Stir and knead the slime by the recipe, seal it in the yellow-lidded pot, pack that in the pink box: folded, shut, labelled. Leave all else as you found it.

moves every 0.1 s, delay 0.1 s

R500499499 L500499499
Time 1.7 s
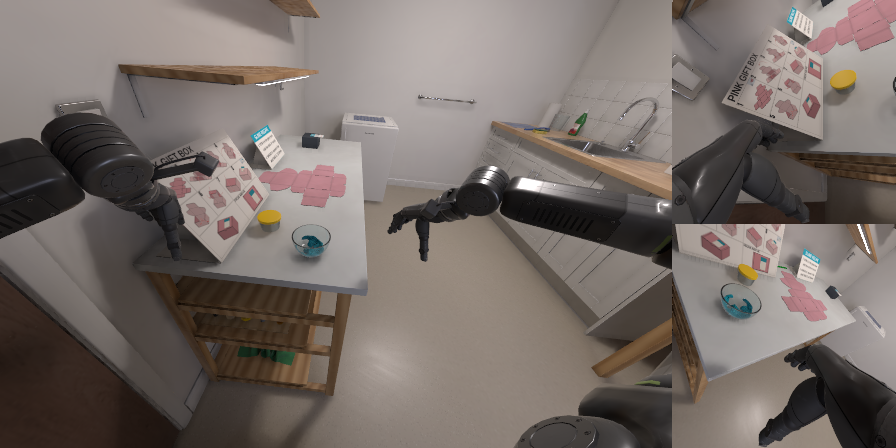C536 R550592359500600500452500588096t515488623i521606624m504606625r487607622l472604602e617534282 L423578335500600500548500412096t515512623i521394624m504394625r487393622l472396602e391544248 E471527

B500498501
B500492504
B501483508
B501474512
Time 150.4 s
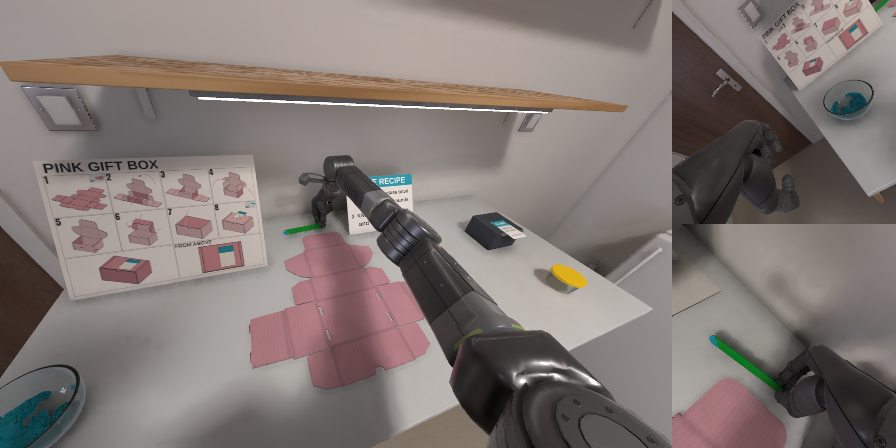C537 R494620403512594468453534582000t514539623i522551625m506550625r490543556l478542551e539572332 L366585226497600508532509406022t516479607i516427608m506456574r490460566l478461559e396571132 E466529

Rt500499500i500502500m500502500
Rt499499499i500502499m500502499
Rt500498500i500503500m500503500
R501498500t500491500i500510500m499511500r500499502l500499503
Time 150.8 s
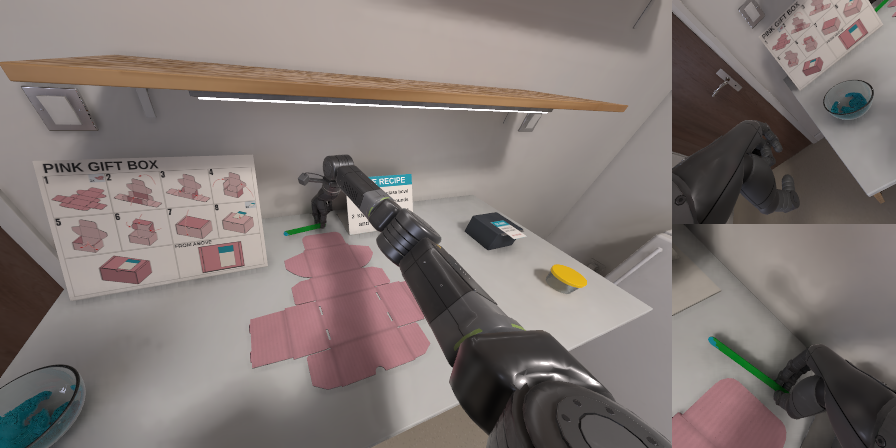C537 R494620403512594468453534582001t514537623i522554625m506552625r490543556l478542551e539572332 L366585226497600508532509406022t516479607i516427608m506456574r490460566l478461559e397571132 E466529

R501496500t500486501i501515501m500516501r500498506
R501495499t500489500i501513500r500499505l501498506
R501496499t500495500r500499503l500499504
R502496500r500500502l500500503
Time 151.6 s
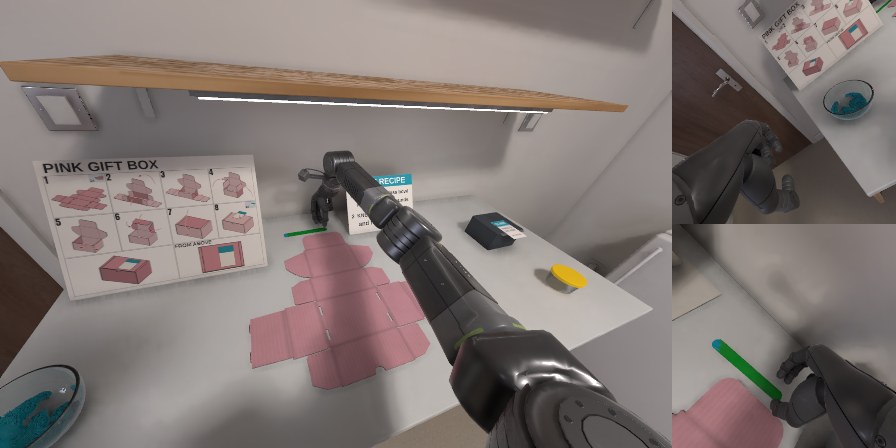C537 R494614403512594468453534582030t515524625i524569625m506569626r490541563l478540558e540569333 L366585226497600508532509406022t516479607i516427608m506456574r490460566l478461559e397571132 E466529

R502472486502501501500
R504475477505500501500r500499501
R506478470507500501500r500499501l500499501
R508478463508500501500
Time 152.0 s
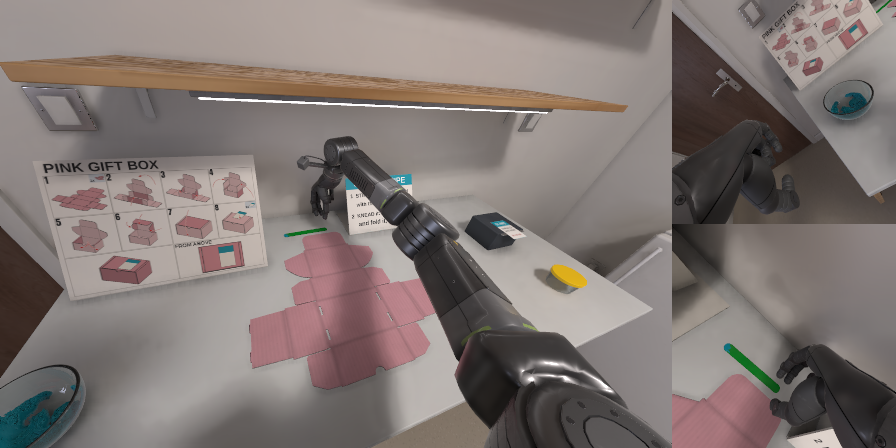C537 R495603396511596473453528584030t515524625i524569625m506569626r490541565l479540559e555570332 L366586226497600508532509406022t516479607i516427608m506456574r490460566l478461559e397571132 E466529

R508476458509500502500
R506480465508500502500
R503490481
R501497495
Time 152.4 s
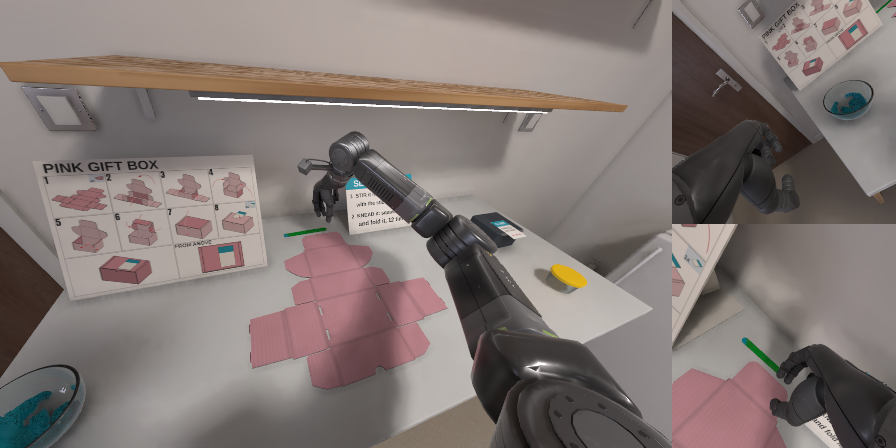C537 R497595382509599486453517587030t515524625i524569625m506569626r490540566l479539560e567572330 L366585227497600508532509406022t516479607i516427608m506456574r490460566l478461559e396571132 E466529

hold
hold
hold
E502500
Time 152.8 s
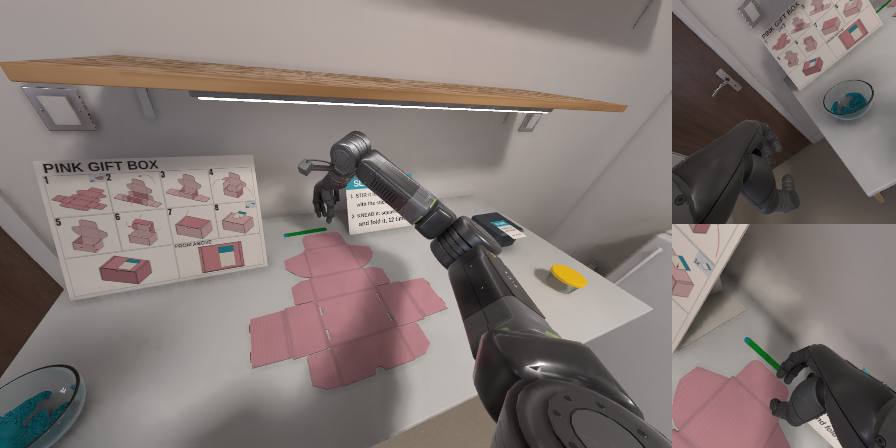C537 R497595382508598485453518587030t515524625i524569625m506569626r490540566l479539560e567572330 L366585227497600508532509406022t516479607i516427608m506456574r490460566l478461559e396571132 E466529

E517504
E544510
E578519
E610527
E633533
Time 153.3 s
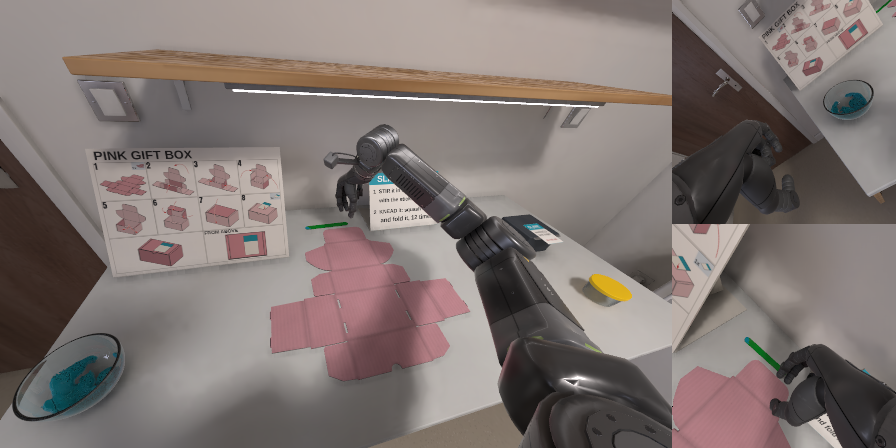C539 R520594380506598484466518592030t515524625i524569625m506569626r490540566l479539560e581571319 L368584245498600508518509402022t516479607i516427608m506456574r490460566l478461559e384570148 E474531

E645535
E644535
E630531
E604525
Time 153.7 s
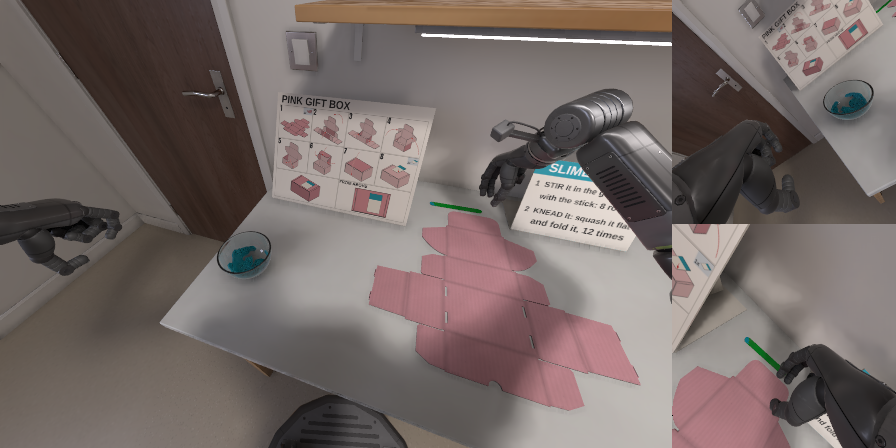C549 R609590337495598483528518594030t515524625i524569625m506569626r490540566l479539560e621567251 L406580320504600508456509411022t516479607i516427608m506456574r490460566l478461559e361565232 E512540

E568516
hold
hold
hold
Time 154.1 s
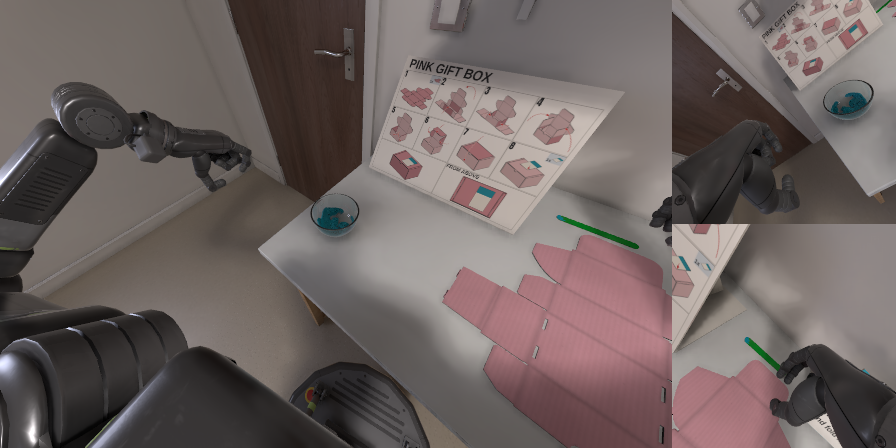C552 R636589302491598485554518583030t515524625i524569625m506569626r490540566l479539560e624565216 L437579343506600506432509427022t516479607i516427608m506456574r490460566l478461559e368564271 E528544

hold
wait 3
Lt501501502i500499503m500500502
Lt501507510i500490512m499499515r500502507l501500502
Lt502518516i501478516m498482538r499495532l502503517
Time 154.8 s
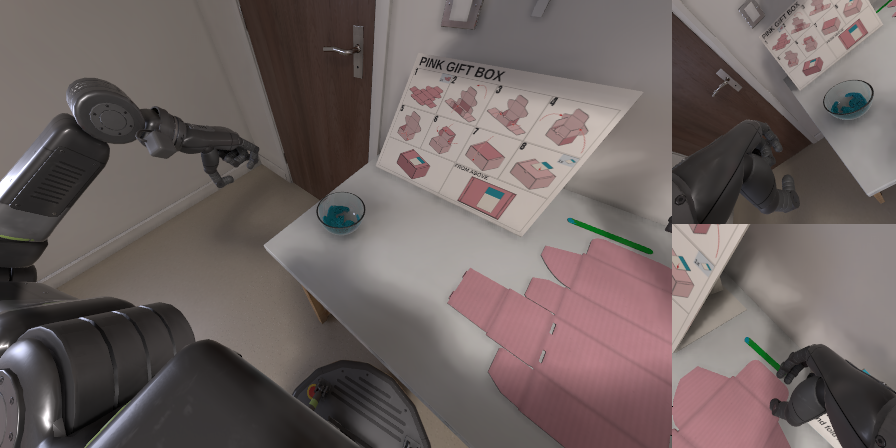C552 R637589300490598485555518582030t515524625i524569625m506569626r490540566l479539560e624565214 L439579344506600506431509428025t517481610i516424613m506457578r490460567l479461560e369564273 E529544

Lt498528514i504472512m498451547r497466553l498485542
Lt500526507i504481505m499442535r498435546l493451545
Lt499516501i504493501m500461514r499439524l492437526
Lt499506499i502497499m500481500r499469504l495454505
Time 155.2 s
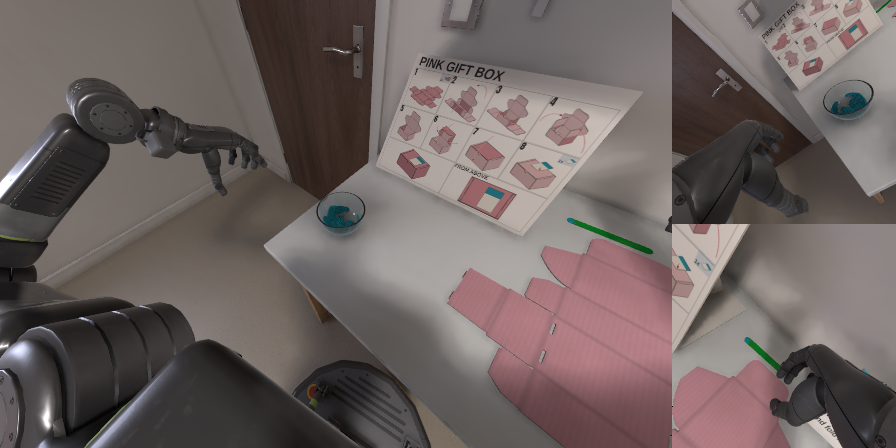C552 R637589300490598485555518582030t515524625i524569625m506569626r490540566l479539560e624565214 L439579344506600506431509428096t517511624i520397625m504403626r488406623l473421609e369564273 E529544

Lt498502499m500491499r500488498l499476493
Lt498500500i500499500m500501500r500498499l500498499
R488499490501497499500 L515495497499502501500t499494501i500504500m500510500r500503499l501510504
R471499477503493498500 L535491494499506502500t500488501i500510500m500513500r500511500l500512504
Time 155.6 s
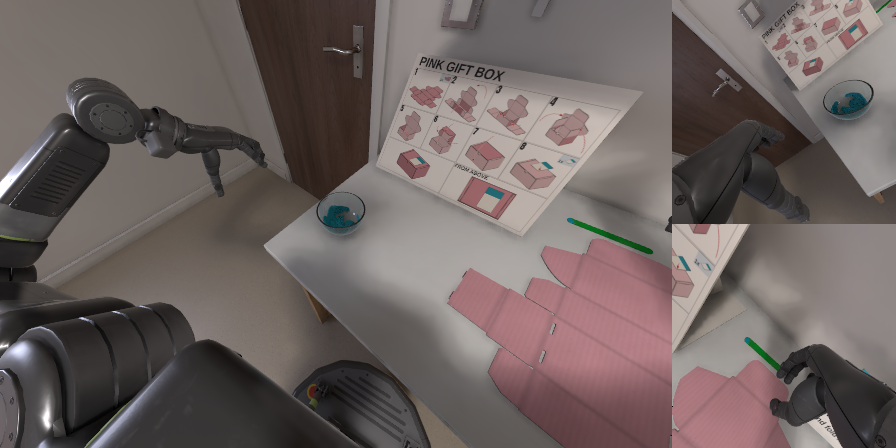C552 R635588299491599486554517583030t515525625i524569625m506569626r490540566l479539560e624566212 L441578344506600506431508429096t515511623i521398626m504401625r488397622l473406607e369563275 E529544

R460499467505491497500e506501457 L550489491498508502500t500485501i500512500m500512500r500511500l500512502
R457499465506490498500 L553490490498508502500t500487500i500510499m500512500r500512500l500510500
R457498467505490498500 L552495490498507502500t500488500i500511500m500512500r500511500
R456495470505489498500 L551501491499506502500t500487500i500512500m500512500r500512500l499507499
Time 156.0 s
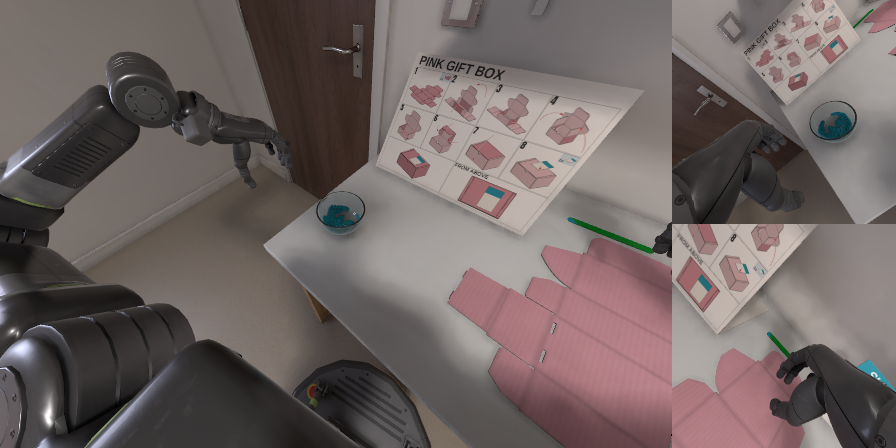C552 R618588286497600492543508590030t515524625i524569625m506569626r490540566l479539560e625565195 L461575340503600502423503437064t515494624i521413625m504417625r488412622l473421610e375552290 E529544

R456490475506484499500 L551506491499505501500t500488500i500513500m500512500r500512500l499503500
R456485481507478499500 L551509491499504501500t500489500i500511500m500505500r500512500l500504500
R456480485509474499500 L550513491499504501500t500492500i500505500m500505500r500505500e530477532
R458478488509473499500 L545516491499504500500t500497500i500504500r500505500
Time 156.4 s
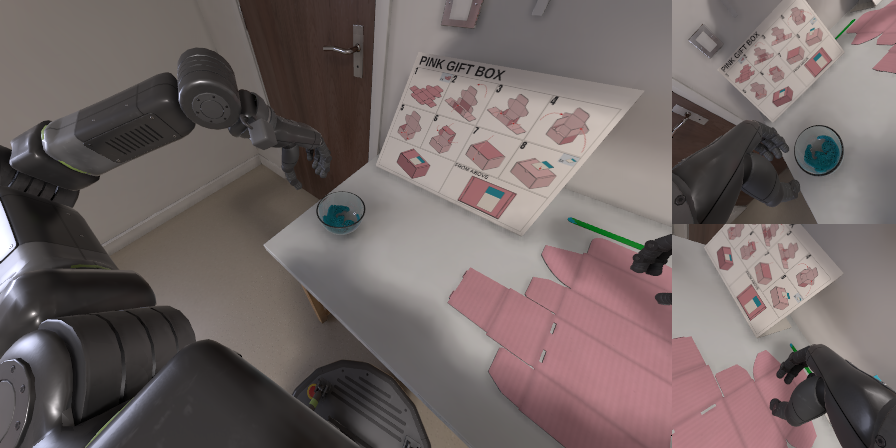C552 R601583278501600502516497599030t515524625i524569625m506569626r490540566l479539560e625563184 L483579336500600500419500442039t515480624i521427625m504427625r488426622l472425609e387543305 E529544

R469482492507480500500 L533524493t500501500i500501500m499500500
R485491497 L518537496500501500500t500494499i500505499m500502500
L506532499t500498500i500501500m500501500
L501515499t500494499i500503500m500502500
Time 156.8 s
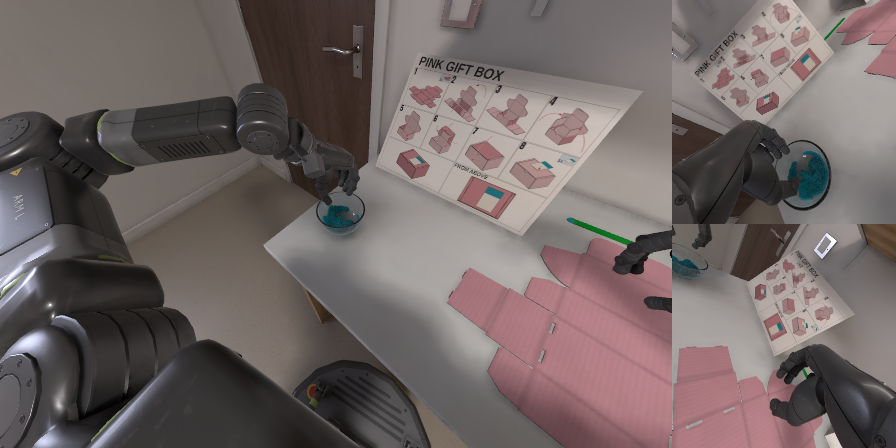C552 R593579276500600509498491600030t515524625i524569625m506569626r490540566l479539560e625562182 L492591335499600499417499444032t515477624i521430625m504429625r488428622l473426609e394542312 E529544

R500498499500499500500 Lt500501500i500498500m500499500
Lm500499500
L499499500i500498500
hold
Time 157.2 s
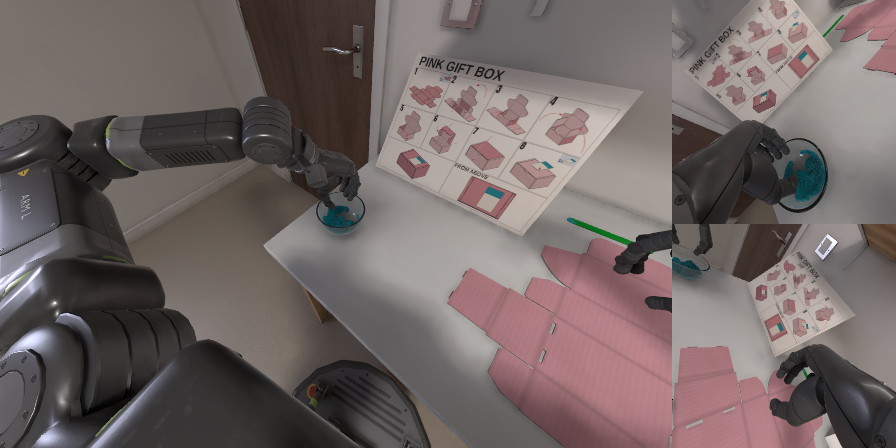C552 R593578276500600509497492600030t515524625i524569625m506569626r490540566l479539560e625562182 L492592335500600500417500444033t515477624i521429625m504428625r488428622l473426609e394542312 E529544

hold
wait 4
L499499500
hold
hold
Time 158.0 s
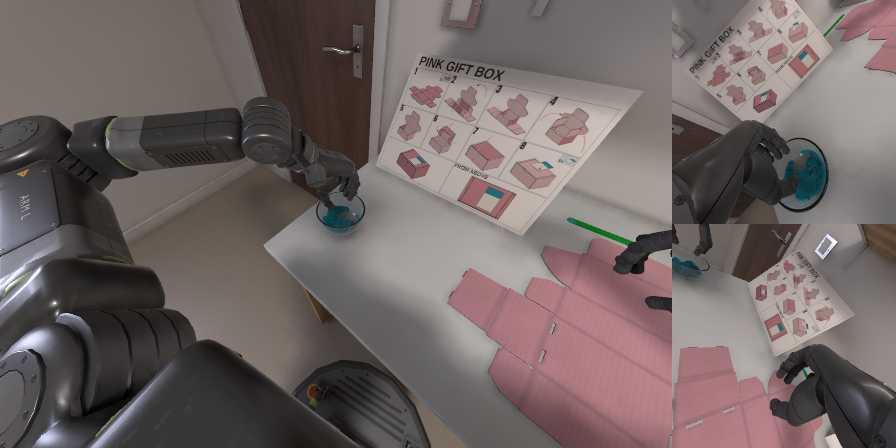C552 R593578276500600508497492600030t515524625i524569625m506569626r490540566l479539560e625562182 L492592335500600500417500444034t515477624i521429625m504428625r488428622l473426609e393542312 E529544

hold
L499513499
L499528498
L499539498
L499538499e503508503
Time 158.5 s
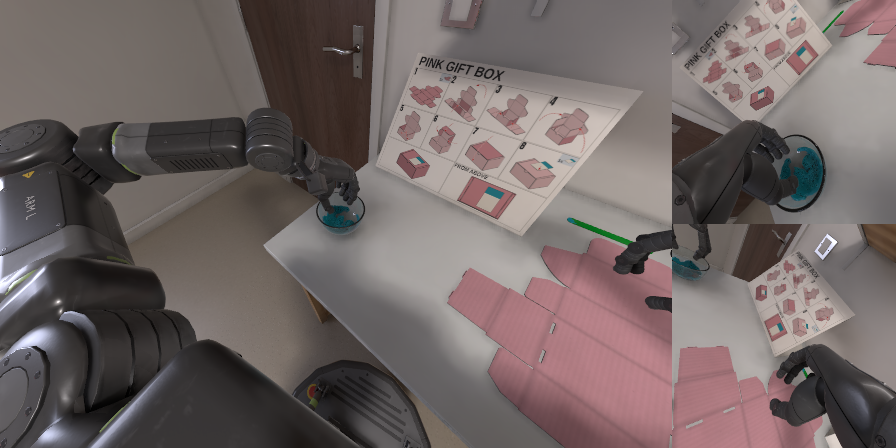C552 R593578276500600508497492600030t515524625i524569625m506569626r490540566l479539560e625562182 L492600335500600500417500444034t515477624i521429625m504428625r488428622l473426609e393546312 E529544

L499528499
L500515499
L500508499
L499506500
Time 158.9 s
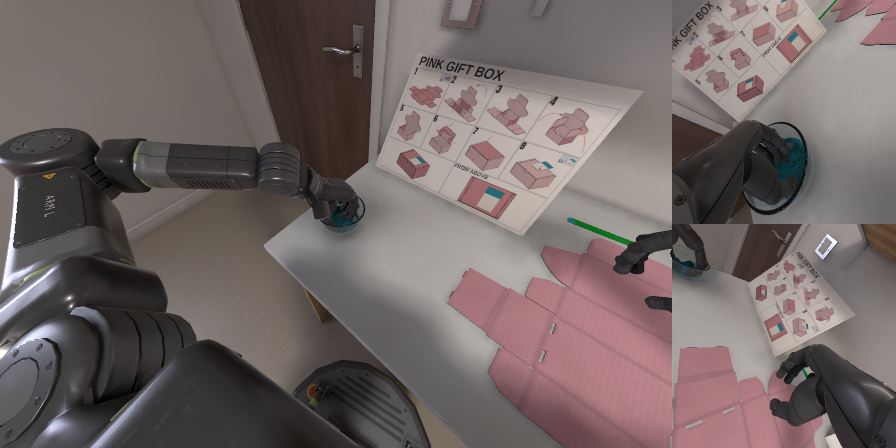C552 R593578276500600508497492600030t515524625i524569625m506569626r490540566l479539560e625561182 L492610335500600500417500444034t515477624i521429625m504428625r488428622l473426609e394547313 E529544

L499504500l499500500
hold
Lt500501501
hold
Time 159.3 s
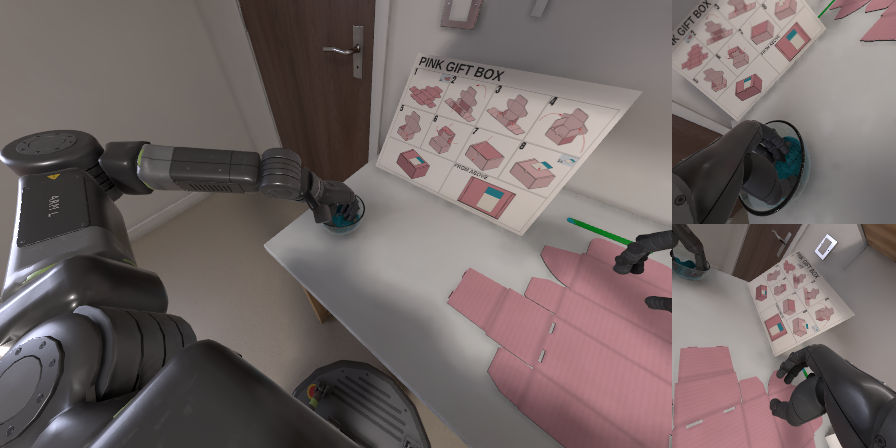C552 R593579276500600509497491600030t515524625i524569625m506569626r490540566l479539560e625562182 L492612335500600500417500444033t515476624i521429625m504428625r488428622l473427609e394548313 E529544

L499501500t500502501
L499502500
L499503500i501500500l498499500
Lt501503500
L499504500
Lt501504500
Lt501504501i500500501
hold
Lt502505501l499499499
Lt501501501i500504500m500502500r500503500l499503500
Lt501497500i500508499m500505500r500505500l500505500
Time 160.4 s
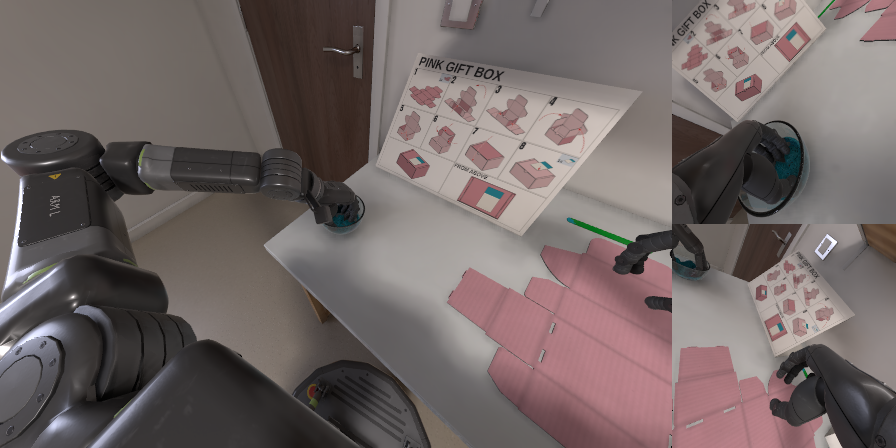C552 R593579276500600509497491600030t515524625i524569625m506569626r490540566l479539560e625562182 L492612335500600501417500444032t514476624i521429626m504428625r488428622l473427609e395548314 E529544

Lr500505500l499505500
Lt501496500i500507499m500505500r500505500l500505500
L498503500i500506500m500505500r500505500l499505500
Lt501496500m500505500r500505500l499505500
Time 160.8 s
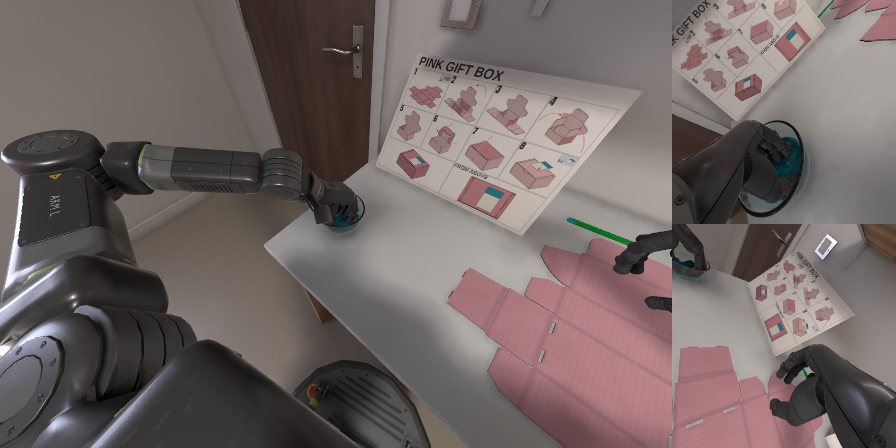C552 R593579276500600509497491600030t515524625i524569625m506569626r490540566l479539560e625562182 L492612335500600500417500444024t515474624i521436625m504434625r488435622l473433609e395548314 E529544

L499504500t500496500i500505500m500505500r500505500l499505500
Lt500496500i499506500m500505500r500505500l500505500
Lt500495500i499507500m500505500r500506500l500505500
Lt500495500i500507499m500505500r500506500l500505500
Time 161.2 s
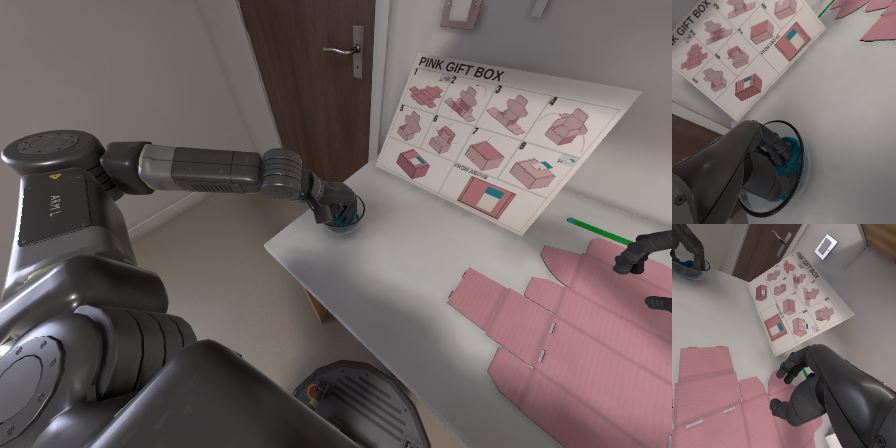C552 R593578276500600509497491600030t515524625i524569625m506569626r490540566l479539560e625562182 L492612335500600500417501444016t514472624i521440626m504440625r488441622l473440609e395548314 E529544

Lt501494500i500508499m500505500r500506500l500505500
Lt501493500i500509499m500506500r500506500l500505500
Lt500493500m500506500r500506499l500505500
Lt500492499i500508498m500506499r500506499l500505500
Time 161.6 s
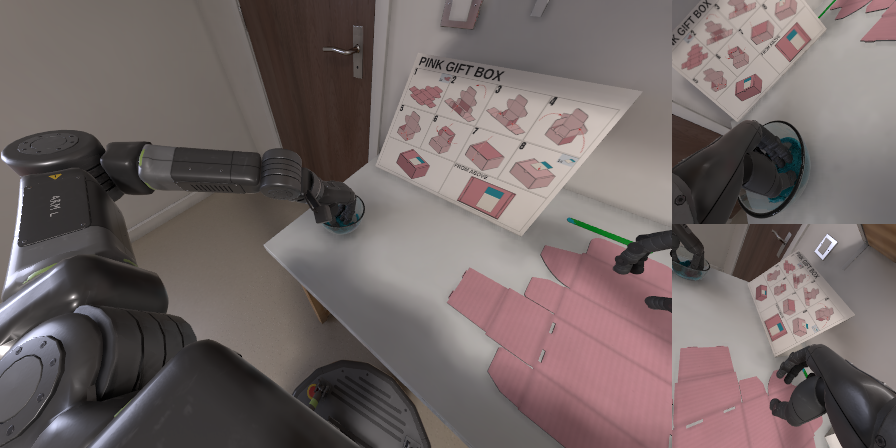C552 R593578276500600509497491600030t515524625i524569625m506569626r490540566l479539560e625562182 L492612335500600500417501444008t515469625i521447626m504445626r488448622l473446609e395548314 E529544

L498504500500500500500t500491499m500507499l500505500
Lt500490499m500506499
Lt501489497i499505498m500503498
Lt502475491i498512495m501506497
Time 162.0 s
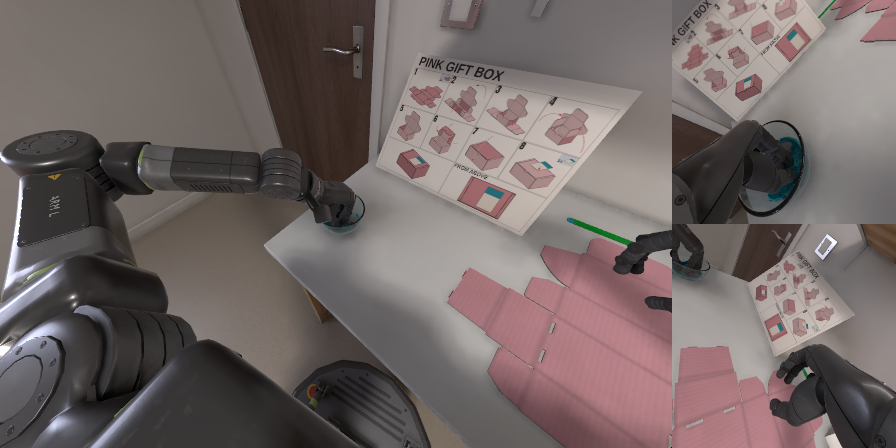C552 R593578276500600509497491600030t515524625i524569625m506569626r490540566l479539560e625562182 L492612335501600500417501444000t515466626i522451625m504451626r488452621l473451609e394548314 E529544

L499504500t504463483i497519491m501510495
Lt505461480i497521489m501511494
Lm501510495
hold
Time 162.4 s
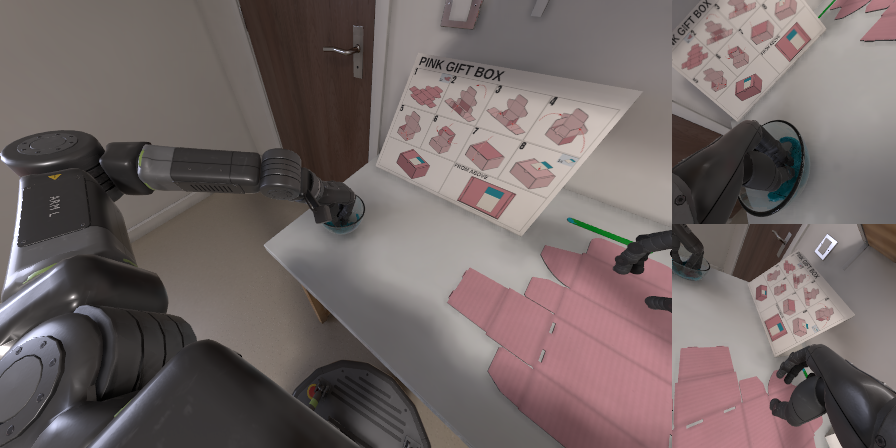C552 R593578276500600509497491600030t515524625i524569625m506569626r490540566l479539560e625562182 L492612335501600500417501444000t515462625i521451625m504453625r488452621l473451609e395548313 E529544

hold
hold
L499504500t505463481
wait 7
L501504497
L503504495
L505503493
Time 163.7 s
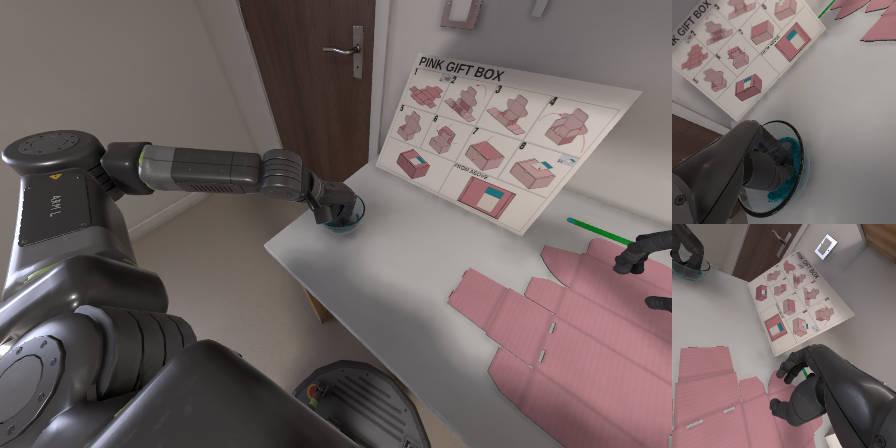C552 R593578276500600509497491600030t515524625i524569625m506569626r490540566l479539560e625562182 L493612335501600501417501444000t515462625i521451625m504453625r488453621l473451609e395548314 E529544

L506503493
L506503493
L505503492
L505503492
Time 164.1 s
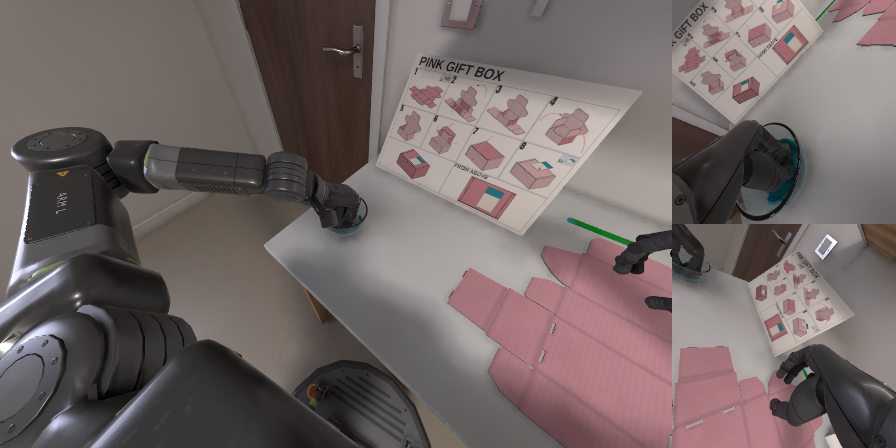C552 R593578276500600508497492600030t515524625i524569625m506569626r490540566l479539560e625562182 L495612332501600501417501444000t515461625i521451625m504453625r488453621l473451609e397548315 E529544

L505503493
L503502495
hold
hold
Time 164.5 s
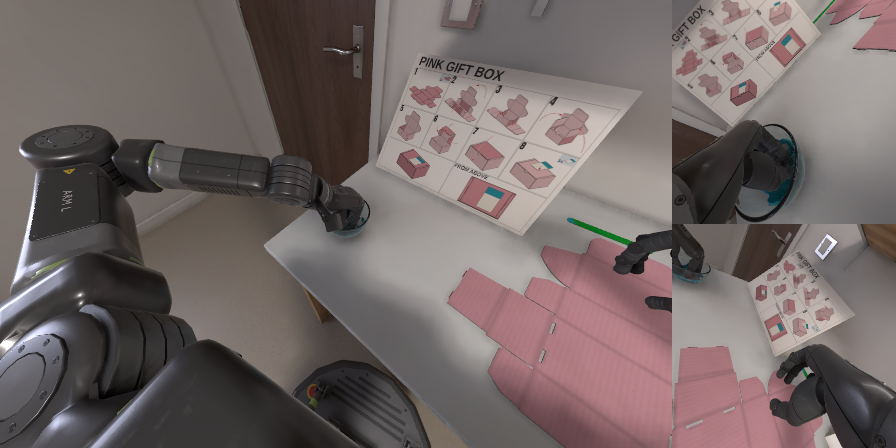C552 R593578276500600509497491600030t515524625i524569625m506569626r490540566l479539560e625562182 L497612330500600500417501444000t515461625i521451625m504453625r488453621l473451609e398548316 E529544

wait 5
L499498499
L499493499
L499490500
L499488499
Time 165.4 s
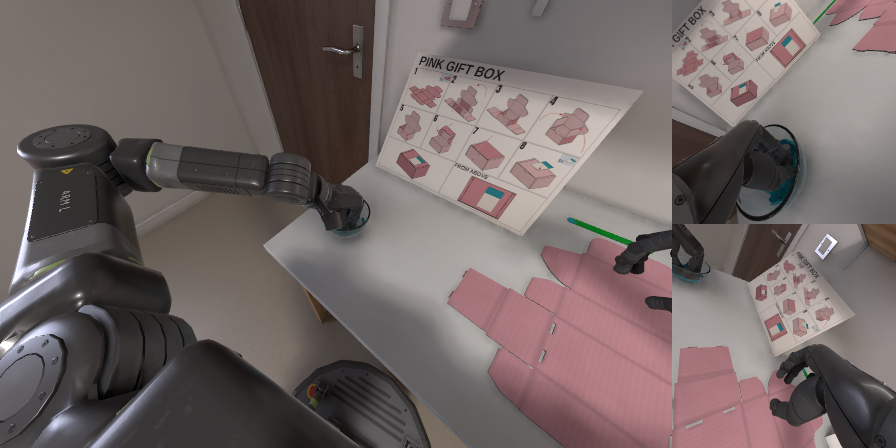C552 R593578276500600508497492600030t515524625i524569625m506569626r490540566l479539560e625561182 L496610330500600500417500444000t515461625i521451625m504453625r488453621l473451609e398547316 E529544

L499489499
L500487499
L500480500
L500471500
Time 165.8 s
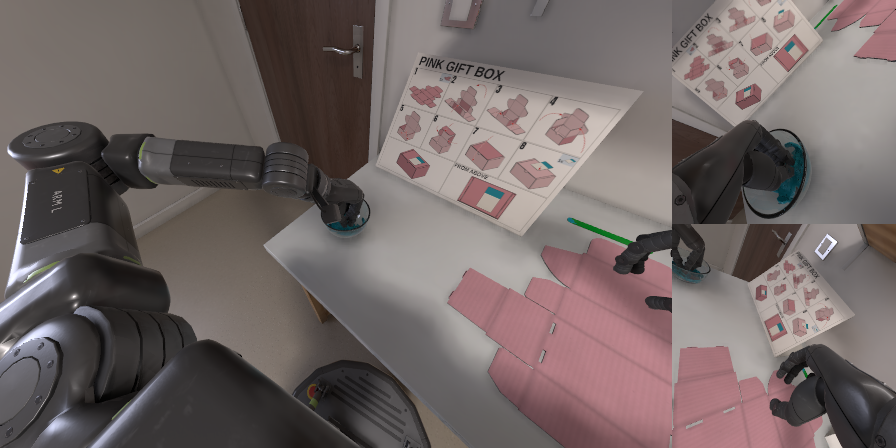C552 R593578276500600508497492600030t515524625i524569625m506569626r490540566l479539560e625561182 L496604330500600500417500444000t515461625i521451625m504453625r488453621l473451609e397545315 E529544

L500466499
L500466499e499486498
L500466499
L500467500
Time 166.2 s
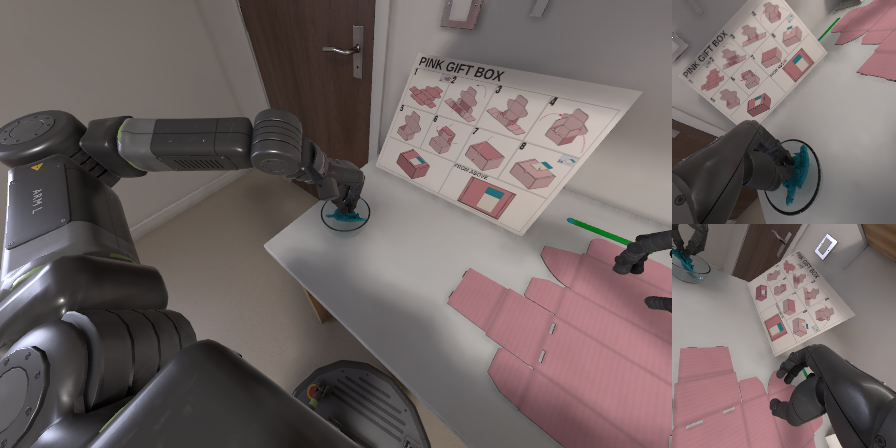C552 R593579276500600509497491600030t515524625i524569625m506569626r490540566l479539560e625562182 L496591330501600500417501444000t515461625i521451625m504453625r488453621l473451609e397541314 E529544

L499479499
hold
hold
L500499500
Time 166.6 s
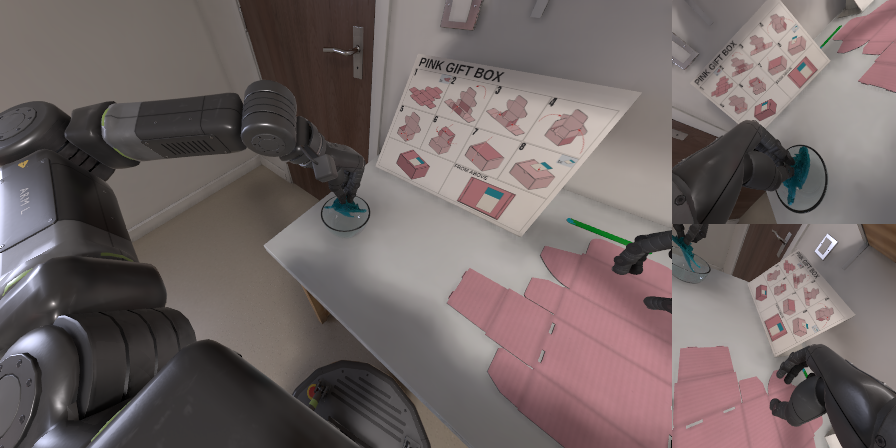C552 R593579276500600508497492600030t515524625i524569625m506569626r490540566l479539560e625562182 L496586330500600500417500444000t515461625i521451625m504453625r488453621l473451609e397539314 E529544

hold
hold
hold
R499495499 L499495499e500503501
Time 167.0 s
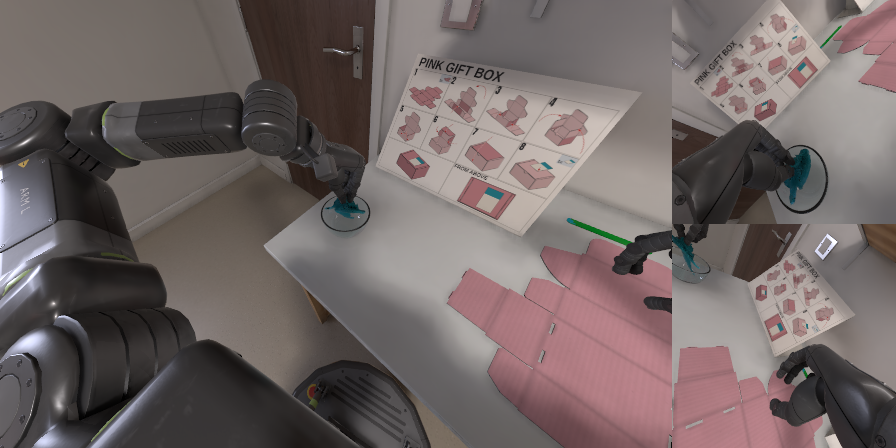C552 R593579276500600508497492600030t515524625i524569625m506569626r490540566l479539560e625562182 L496585330500600500417500444000t515461625i521451625m504453625r488453621l473451609e397539314 E529544

R499486499e499496503 L499487499501500500500e501507502
R499477499501500500500e497492504 L499478499e502506501
R499472499e496488505 L499472499e503501501
R499477498e496487504 L499476498e504499500
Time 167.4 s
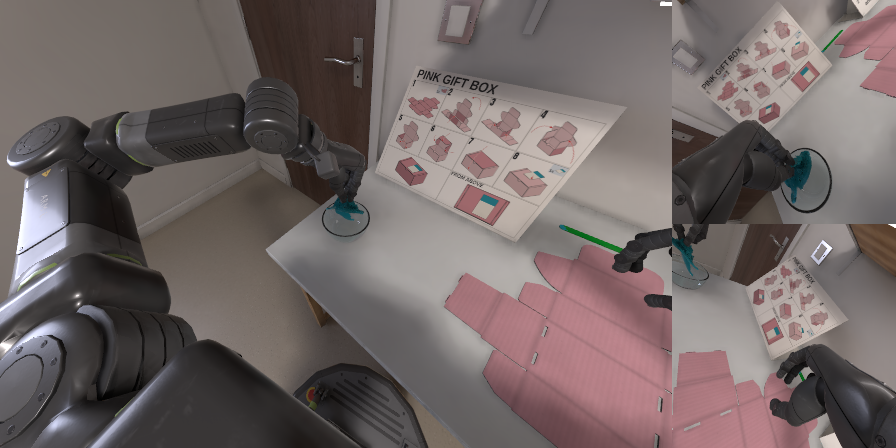C551 R594577279500600509498491600030t515524625i524569625m506569626r490540566l479539560e625565186 L498584333500600501417501444000t515461625i521451625m504453625r488453621l473451609e399548318 E529544

R499480499e496487503 L500479500e504497499
R500481500e496486503 L500481500e504497499
R500484501e496488503 L500485500e505501499
R500493501499500500500e496493501 L500493501e505506499
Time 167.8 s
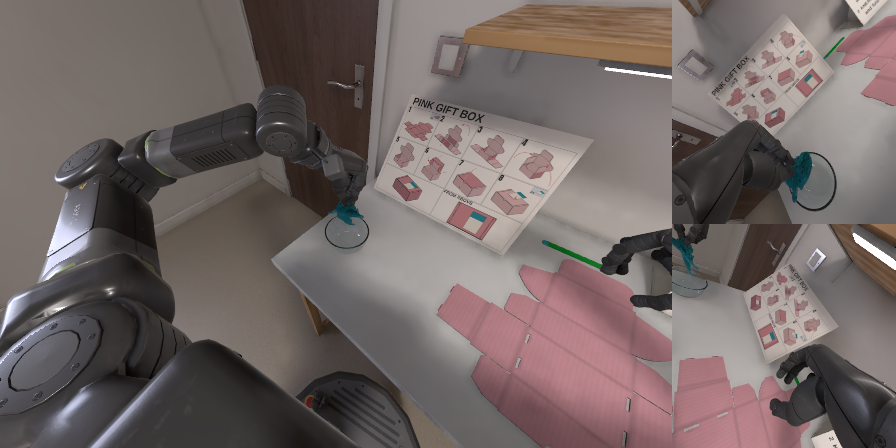C549 R597579284500600509498491600030t515524625i524569625m506569626r490540566l479539560e626570192 L501586338500600501417501444000t515461625i521451625m504453625r488453621l473451609e404557322 E529544

L500498500499500500500e503507499
L500500500
hold
hold
